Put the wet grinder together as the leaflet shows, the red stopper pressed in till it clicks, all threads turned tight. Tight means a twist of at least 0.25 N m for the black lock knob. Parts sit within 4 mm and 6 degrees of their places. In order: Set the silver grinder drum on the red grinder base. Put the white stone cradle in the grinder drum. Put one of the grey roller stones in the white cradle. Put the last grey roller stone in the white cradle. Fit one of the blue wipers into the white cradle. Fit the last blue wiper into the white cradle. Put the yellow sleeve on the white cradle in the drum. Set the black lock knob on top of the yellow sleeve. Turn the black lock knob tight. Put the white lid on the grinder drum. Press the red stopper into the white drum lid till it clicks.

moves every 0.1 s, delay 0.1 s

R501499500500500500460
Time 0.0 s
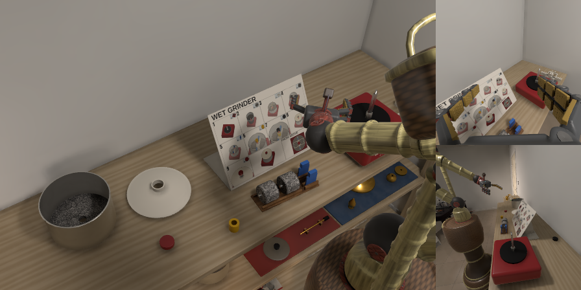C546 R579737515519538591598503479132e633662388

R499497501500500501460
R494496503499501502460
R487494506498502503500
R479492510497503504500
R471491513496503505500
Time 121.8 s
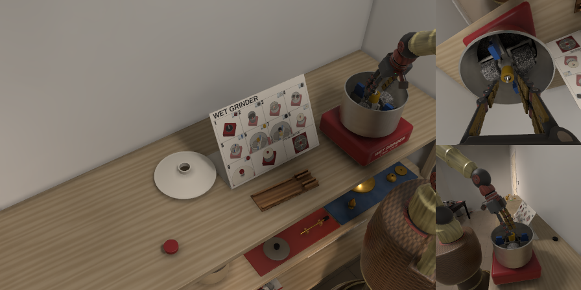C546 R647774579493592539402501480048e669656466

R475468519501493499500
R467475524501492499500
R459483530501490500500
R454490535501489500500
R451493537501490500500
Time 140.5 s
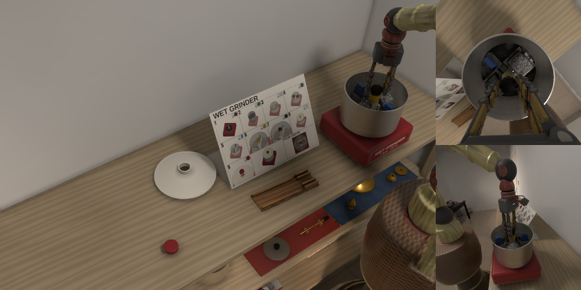C546 R648777581500600499600500492041e665659490

R500498498501498500500
hold
hold
hold
R500498498500524500500
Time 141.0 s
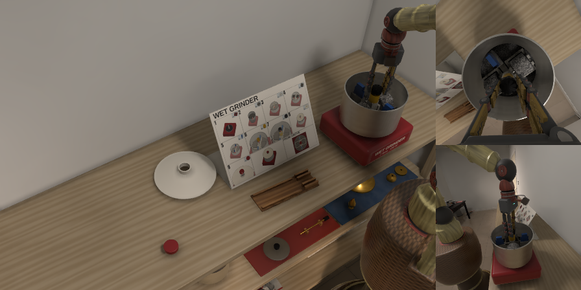C546 R648777580500600499600500497040e665659490

R500498498500547500500
R500498498500556500500
R500498498500556500500
R499498498500556500500
R499498498500556500500
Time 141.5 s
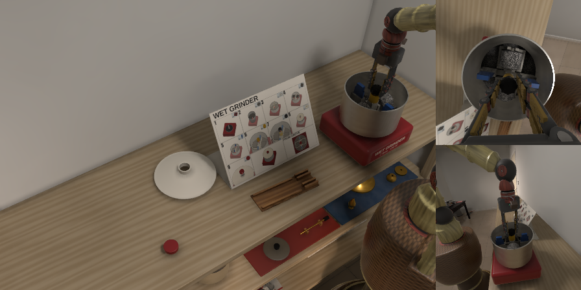C546 R648777580500600499563499423040e665659490

R499498498500556500500
R499498498500557500500
R499498499501557500500
R499498499501556501500
R499498499501556501500
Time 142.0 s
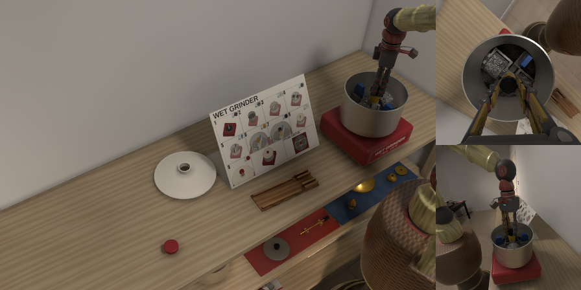C546 R648778580501600499465500406040e665659490

R500498499500556500500
R499498499500556500500
R499498499501557500500
R499498499501557501504
R499498499501556500500
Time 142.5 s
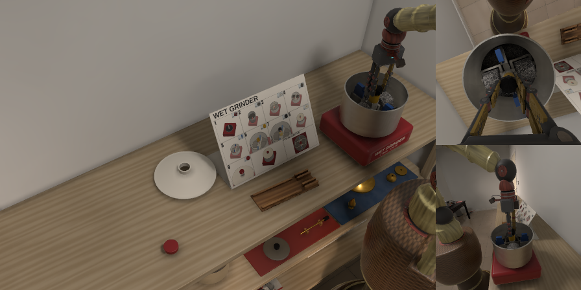C546 R648778580501600499401500483039e665659490

R499498499501556500500
R499498499501557500500
R499498500501557500500
R499498500501556500500
R499498500501556500500
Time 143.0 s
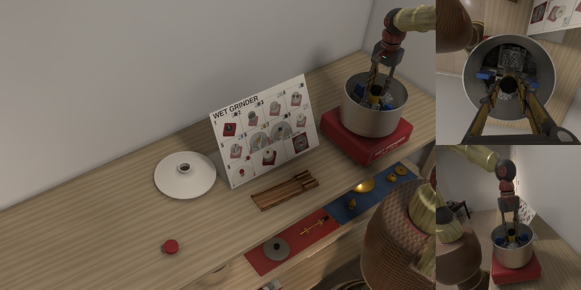C546 R648778580500600499436501577039e665659490

R499498500501556500500
R500498500501556500500
R500498500501557500500
R500498500501557500500
R500498500501556500511
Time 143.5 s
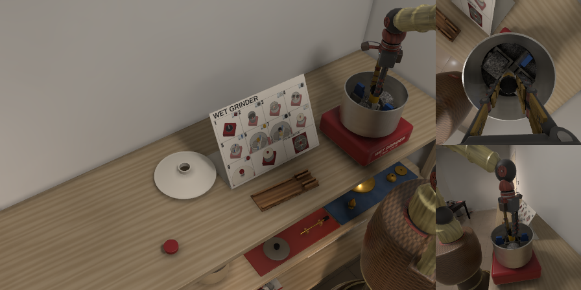C546 R647778580500600499534501594039e665659490

R500498500501556500500
R500498500501549500500
R500498500500510500500
R500498500500468500500
R501498499501448499500
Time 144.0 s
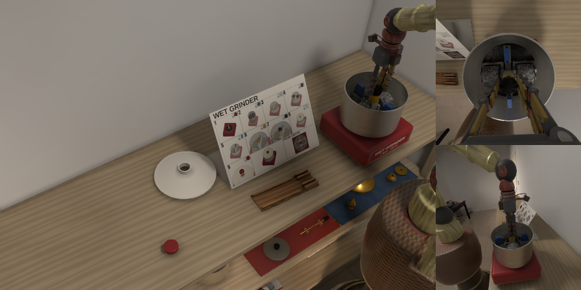C546 R647778580500600499580501560048e665659490

R501498498501444500500
R500498497500444500500
R500498497500444500500
R500498498500444500500
R500499498500444500500
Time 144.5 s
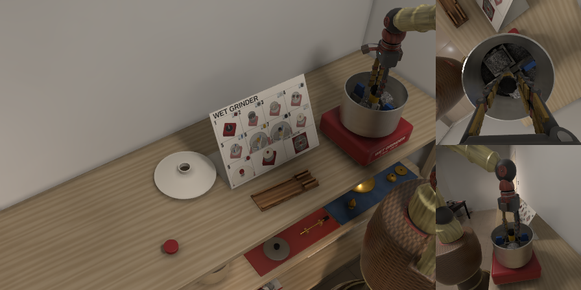C546 R647777580500600499490501599051e665659490

R501499499500444500500
R501498498500444500500
R500498498500444500500
R500498498500444500500
R500498499500444500500
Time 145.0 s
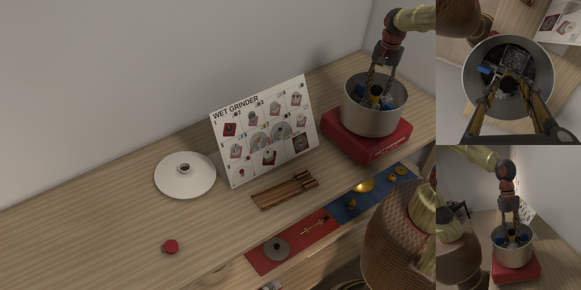C546 R647778580500600499409500542051e665659490

R501498499500444500500
R501499498500443500500
R501499498500443500500
R500498498501444500500
R500498499501444500500
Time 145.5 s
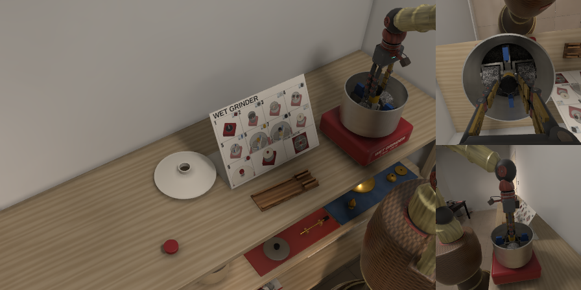C546 R648778580500600499419499442051e665659490

R500498499500444500500
R500499499500444500500
R500499499500444500500
R500498498500444500500
R500498498500444500500
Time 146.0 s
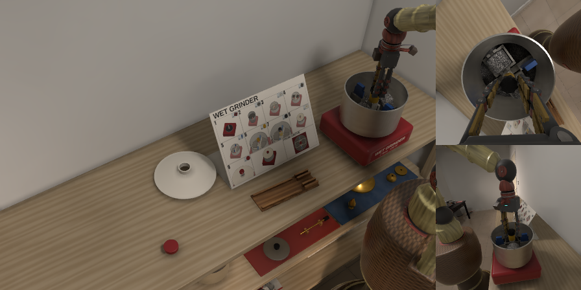C546 R648778580500600499519499402051e665659490

R500498499501444500500
R500498499501444500500
R500498498500444500483
R500498498500444500500
R500498499500448500500
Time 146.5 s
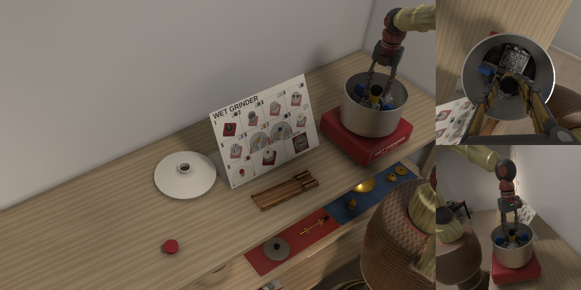C546 R648778580500600499590499457051e665659490

R500498499500467500500
R500499498500488500500
hold
hold
hold
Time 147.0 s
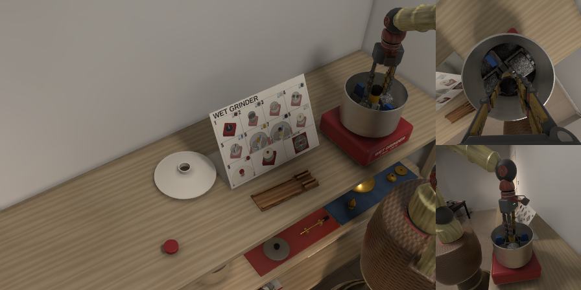C546 R648778580500600499600500495040e665659490

hold
R500498498501523500492
R500498498501546500500
R500498498500555500500
R500498498500556501500
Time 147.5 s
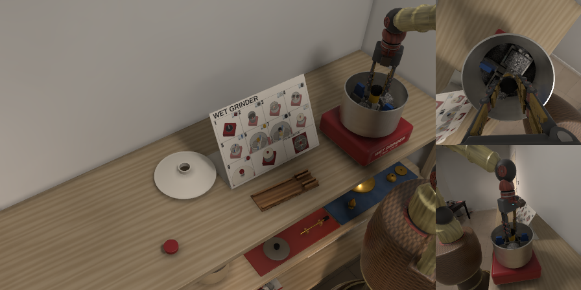C546 R648778580501600500589499454040e665659490

R500498498500556501500
R499498498500556500500
R499498498500556500500
R499498499501556501500
R499498499501557501500
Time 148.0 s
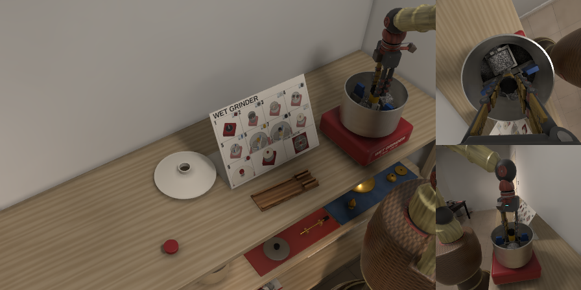C546 R648778580501600499496499400040e665659490

R499498499501557500500
R499498499501556500500
R499498500501556500500
R499498500501556500500
R499498500501556500500
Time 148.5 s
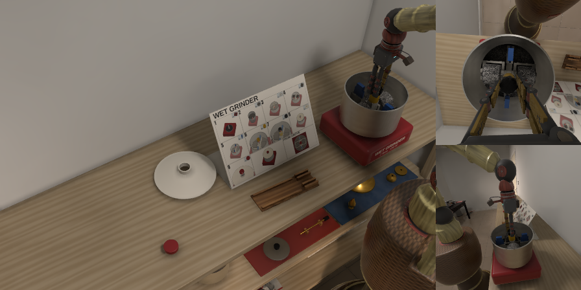C546 R648778580500600499417499445040e665659490

R499498500501556500500
R499498500501557500500
R499498501501557500500
R500498501501556499500
R500498501501556499500
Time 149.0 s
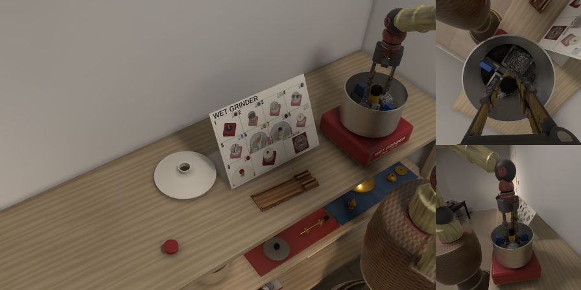C546 R647778580500600499410500544040e665659490

R500498501500556499500
R500498500500556500500
R501498500500556500500
R501498500500556500500
R501498500500556500500
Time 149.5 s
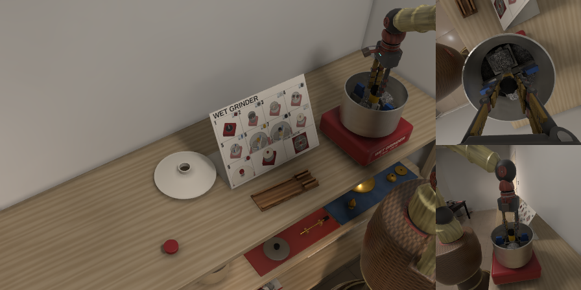C546 R647778580500600499502501600040e665659490

R501498500500556500500
R501498499500557500510
R501498499500557500500
R501498499500549500500
R501498499500510500500
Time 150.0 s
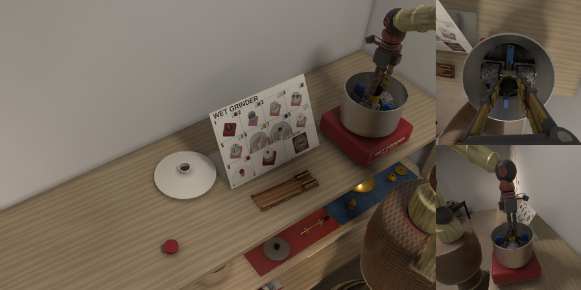C546 R647778580500600499582500558040e665659490

R500498498500468500500
R500499498500447500500
R500499498500444500500
R500499498500444500500
R500498498500444500500
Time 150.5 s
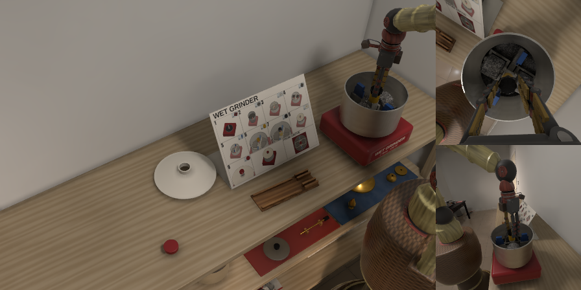C546 R647778580500600499530501595050e665659490

R500498498500444500500
R500498498500444500500
R500498498500443500500
R500498498500443500500
R501498498500444500500
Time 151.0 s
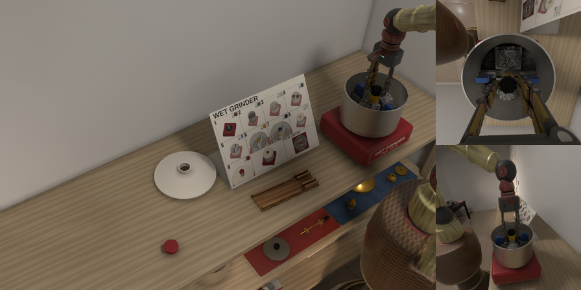C546 R647778580500600499425501566050e665659490

R501499498500444500500
R501499499500444500500
R500498499500444500500
R500498499500444500500
R500498498500444500500
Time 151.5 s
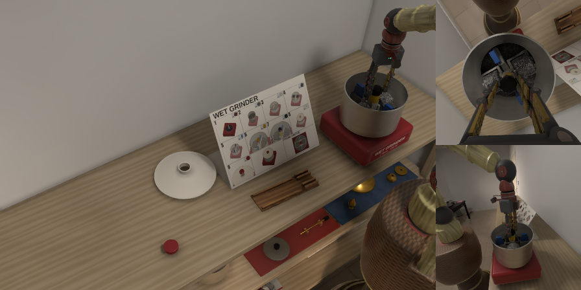C546 R647778580500600499402500479050e665659490

R500498498500444500500
R500498498500444500500
R501499499500444500500
R501499499501444500500
R500498499501444500500
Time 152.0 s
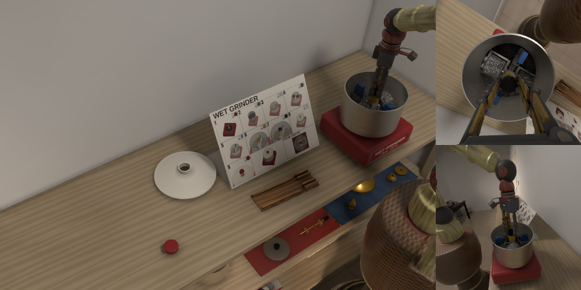C546 R648778580500600499478499402050e665659490

R500498498500444500500
R500498498500444500500
R500499499500444500500
R500498499500444500500
R500498499500444500483
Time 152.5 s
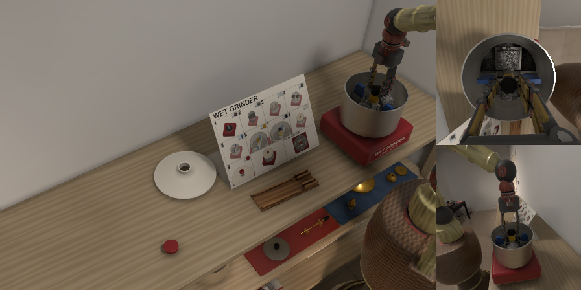C546 R648778580500600499566499425050e665659490

R500498498500444500500
R500498498500447500500
R500498498501467500500
R500498499501488500500
hold
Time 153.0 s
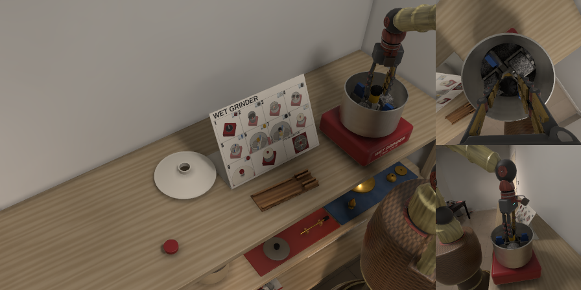C546 R648778580500600500600500496045e665659490

hold
R500499498
hold
R500499498500500500494
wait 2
R500499498500523500500
R500499498500546500500
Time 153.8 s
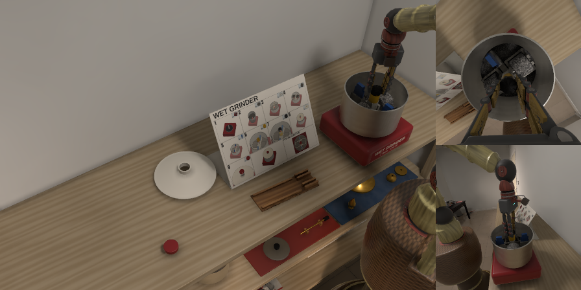C546 R648778580500600500600500496038e665659490

R500499498500556500500
R500499498500556500500
R499499498500556501500
R499499498500556500500
R499499498500556500500
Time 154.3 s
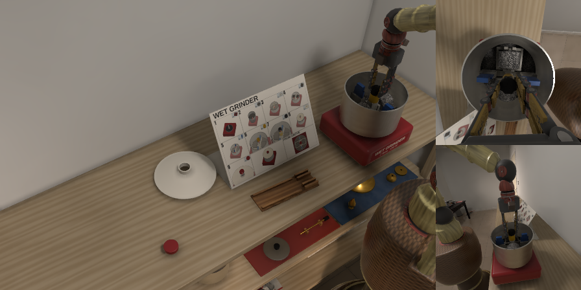C546 R648778580501600499555499416038e665659490

R499499499500556501500
R499499499501557501500
R499499499501557500500
R499499499501556500500
R499499500501556500500
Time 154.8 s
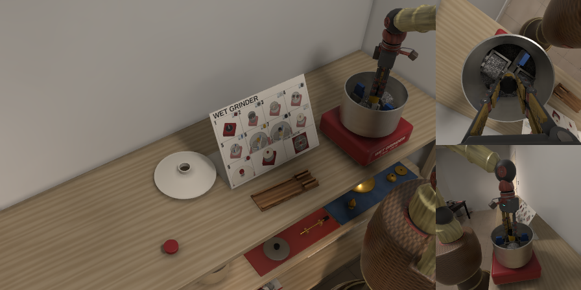C546 R648778580501600499455499411038e665659490

R499499500501556500500
R499499500501556500500
R499499500501556500500
R499499500501557500500
R500499500501557500500
